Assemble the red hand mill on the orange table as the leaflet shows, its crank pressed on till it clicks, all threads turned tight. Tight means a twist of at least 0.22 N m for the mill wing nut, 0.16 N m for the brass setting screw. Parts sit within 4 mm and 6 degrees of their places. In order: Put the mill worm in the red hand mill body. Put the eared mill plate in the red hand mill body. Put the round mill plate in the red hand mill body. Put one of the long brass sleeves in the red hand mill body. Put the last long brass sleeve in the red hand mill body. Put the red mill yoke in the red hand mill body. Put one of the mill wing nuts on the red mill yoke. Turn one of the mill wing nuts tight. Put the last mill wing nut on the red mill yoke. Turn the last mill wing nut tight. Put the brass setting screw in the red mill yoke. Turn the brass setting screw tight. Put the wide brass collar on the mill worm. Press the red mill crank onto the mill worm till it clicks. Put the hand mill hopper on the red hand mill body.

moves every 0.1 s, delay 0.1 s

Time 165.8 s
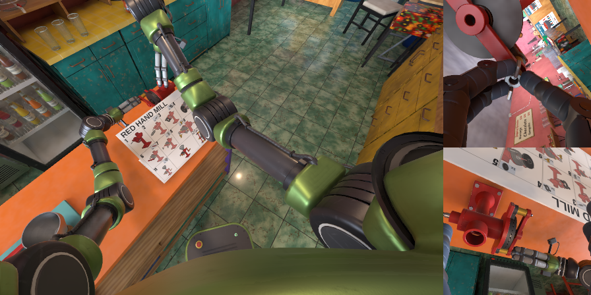C560 R450609400494599489487489401126t500425646i512574647m488574647e497594328 L397654407564500577448574543004t500511644i512492646m488488645e415638281

hold
Lt500484493i500512494m500516492
Lt500495498i500504498m500506498
Lt500501500i500499500m500499500
Lt500502500i500498500m500498500
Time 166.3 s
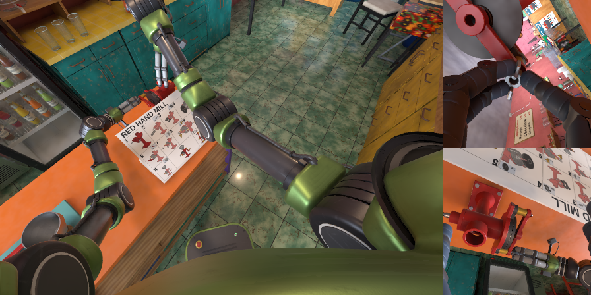C560 R450609400494599489487489401126t500425646i512574647m488574647e497594328 L397654407564500577448574543006t500512645i512491646m488487645e415638282

Lt500502500i500496500m500497500
Lt500503499i500495500m500496500
Lt500513500i500485501m500486501
Lt500517500i500484501m500484501
Lt500512501i500487501m500490501
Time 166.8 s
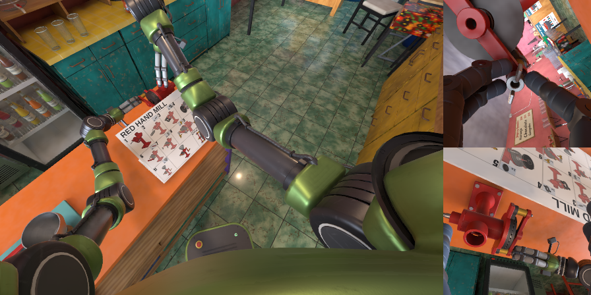C560 R449609400494599489487489401126t500425646i512574647m488574647e497594328 L398654407565501576448574543025t500522645i512481646m488477646e415638281

Li500493500m500497500
hold
hold
hold
hold
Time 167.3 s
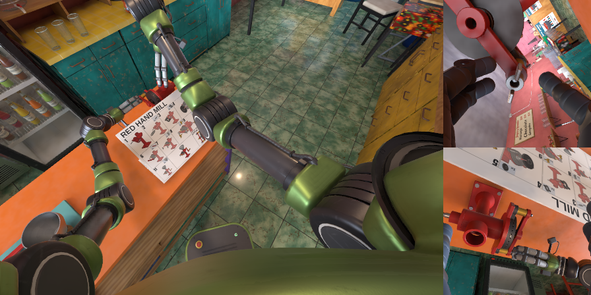C560 R449609400494599489487489401126t500425646i512574647m488574647e497594328 L398654407565501576448574543042t500530646i512472647m488471646e415638282

hold
hold
hold
hold
hold
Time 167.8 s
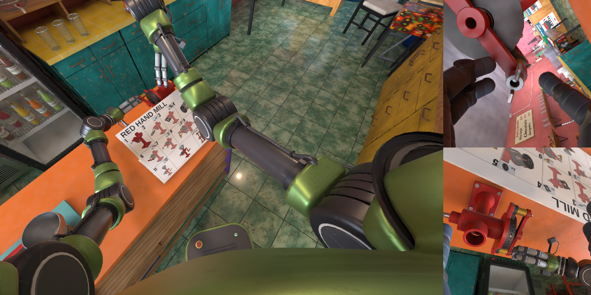C560 R449609400494599489487489401126t500425646i512574647m488574647e497594328 L398654407565501576448574543042t500530646i512471647m488471646e415638282

hold
hold
hold
L498484499496499494500
L495470499492499489500
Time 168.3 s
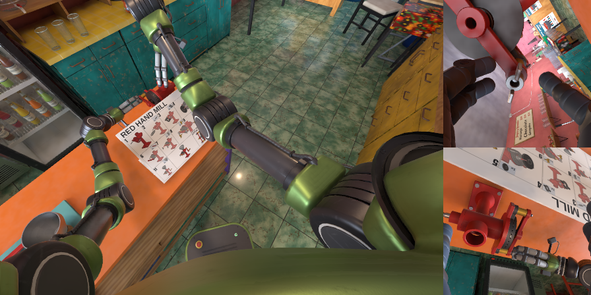C560 R449609400494599489487489401126t500425646i512574647m488574647e497594328 L398654407565501576449574543042t500530646i512471647m488471646e415638282

L498462498488498484500
L505466495487499483500
L513477491486498483500
L519487488487499483500
L519502487486499483500t500497499
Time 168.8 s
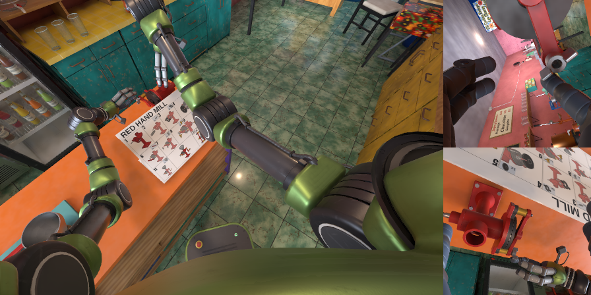C560 R450609400494599489487489401126t500425646i512574647m488574647e497594328 L398642405562500578466590527044t500532646i512471647m488471646e414637282

L516515490486499482500
L507524497486499482500t500498500
L496527505486499482500
L484521513487499482500t500503501
L476511518487498482500
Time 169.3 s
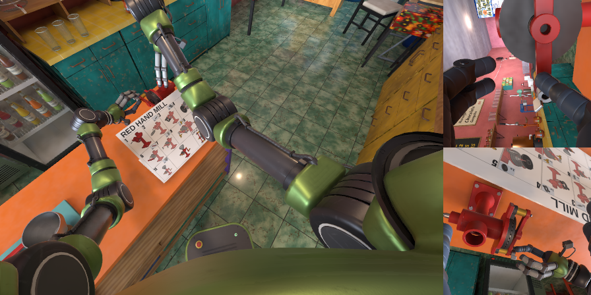C560 R449609400494599489487489401126t500425646i512574647m488574647e496594329 L400649404561500580491599507038t500526645i512471647m488471646e412635285

L475496518487498482500t500504500
L478484515487498483500t500503500
L489474507491499489500
L501471499
L513475491
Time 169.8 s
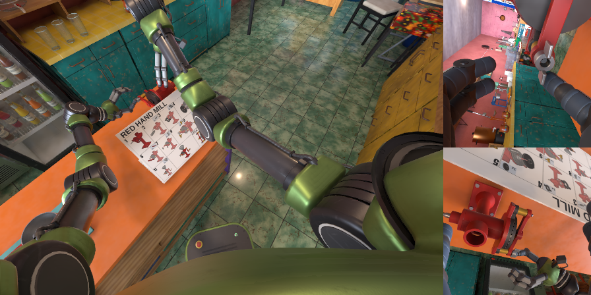C560 R450609400494599489487489401126t500425646i512574647m488574647e497594328 L392646410559500581514598490046t500534646i512471647m488471646e405624293

L521484485t500496500
L525498483t500496500
L524511484t500497500
L516522490
L505528498
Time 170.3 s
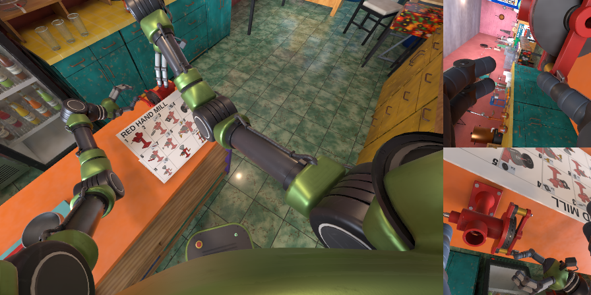C560 R450609400494599489487489401126t500425646i512574647m488574647e497594328 L399643405559500581514598489039t500527645i512471647m488471646e410632288

L493525507t500503500
L484518513t500504500
L480502515t500504500
L480489513t500503500
L488478508
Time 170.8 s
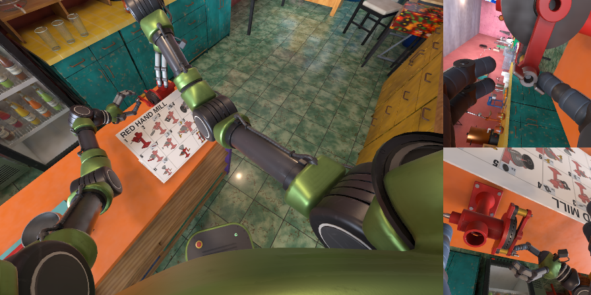C560 R449609400494599489487489401126t500425646i512574647m488574647e497594328 L395650409559500581515598489043t500531645i512471647m488471646e405625293

L497472502
L510474494t500498500
L518479488500500500500t500496500
L524493483
L525505483t500497500
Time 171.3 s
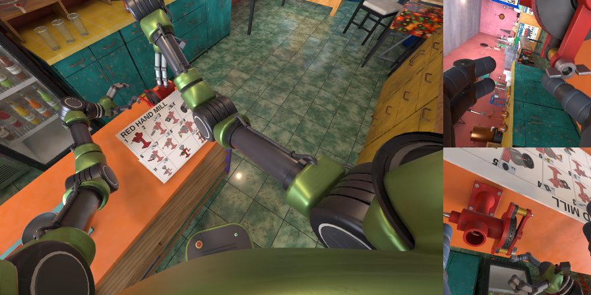C560 R450609400494599489487489401126t500425646i512574647m488574647e497594328 L395641408558500581514598489043t500532645i512471647m488471646e408628290

L520518487t500498500
L511526494
L498527503t500503501
L488522510t500504501
L481509514t500505501
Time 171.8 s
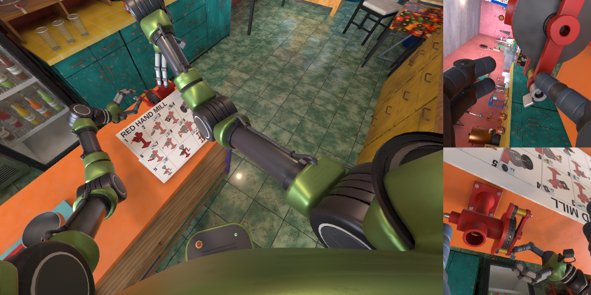C560 R449609400494599489487489401126t500425646i512574647m488574647e496594329 L399649406559500581515598489039t500527645i512471647m488471646e408630290

L479495515
L484482510t500502500
L492473505
L505472497
L515475490t500497499
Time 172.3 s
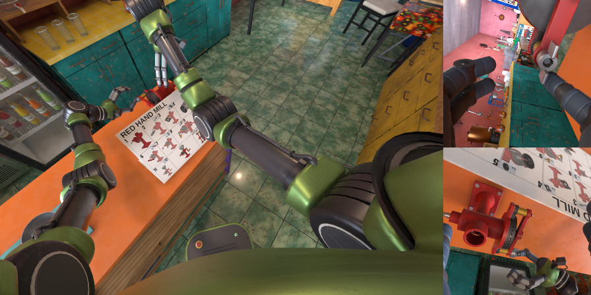C560 R450609400494599489487489401126t500425646i512574647m488574647e497594328 L392645410559500581515598489046t500534646i512471647m488471646e405623294

L523487485t500495499
L526500483
L522514485t500497500
L515524491
L503527499
